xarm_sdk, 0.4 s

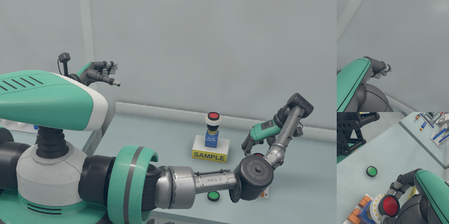R 449 -500 150, 0 -2 -100, -13 99 -2, 36, tips 15 22 124, 24 72 125, 6 73 125, -10 42 59, -22 41 53. L 483 -14 374, 38 -90 -20, -92 -38 -1, 96, tips 15 12 123, 21 -106 124, 4 -106 125, -13 -107 122, -28 -104 102. Base. Camera -754 -450 1126, 81 17 -57, 21 -98 1
right.set_servo_cartesian([449.2, -500.1, 149.8, -179.1, -0.3, -172.4])
right.set_gripper_position(317)
right.move_thumb(15.1, 21.6, 124.2)
right.move_index(23.9, 71.9, 125.2)
right.move_middle(6.2, 72.7, 124.8)
right.move_ring(-9.9, 41.7, 58.8)
right.move_little(-21.6, 40.7, 53.0)
left.set_servo_cartesian([482.6, -13.6, 374.2, -178.4, -78.3, -69.2])
left.set_gripper_position(850)
left.move_thumb(15.0, 12.0, 123.1)
left.move_index(21.1, -105.6, 124.2)
left.move_middle(4.0, -106.2, 125.3)
left.move_ring(-12.6, -106.9, 121.5)
left.move_little(-28.1, -104.4, 102.2)
base.move(0.0, 0.0, 0.0)

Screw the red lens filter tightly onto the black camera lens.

right.set_servo_cartesian([449.7, -499.7, 142.1, -179.1, -0.3, -172.4])
right.set_gripper_position(187)
right.move_thumb(15.3, 28.3, 123.2)
right.move_index(22.9, 68.0, 125.2)
right.move_middle(6.2, 70.3, 124.2)
right.move_ring(-9.9, 42.1, 57.8)
right.move_little(-21.2, 41.0, 52.8)
left.set_servo_cartesian([482.7, -13.4, 374.1, -178.4, -78.3, -69.1])
base.move(0.0, 0.1, 0.0)
